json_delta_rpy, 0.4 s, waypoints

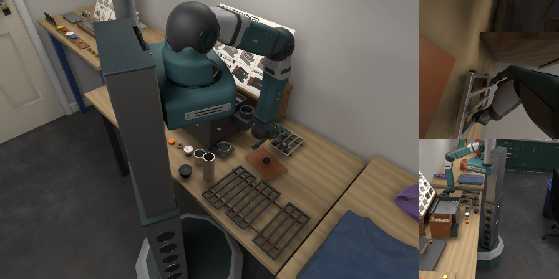R 538 136 773, 66 -34 -67, 45 89 0, 51, tips 15 2 125, 15 92 125, 6 43 74. Base. Camera -118 -568 1658, 26 66 -70, 93 -36 1

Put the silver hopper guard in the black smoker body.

{"arm": {"position": {"x": -0.9, "y": 0.5, "z": -8.1}, "thumb": {"thumb_x": 0.6, "thumb_y": -1.2, "thumb_z": -0.1}, "index": {"index_x": -0.2, "index_y": -5.5, "index_z": 0.0}, "middle": {"middle_x": 0.0, "middle_y": 0.0, "middle_z": 0.1}}, "base": {"forward": 0.1, "left": 0.0, "turn_left": 0.0}}
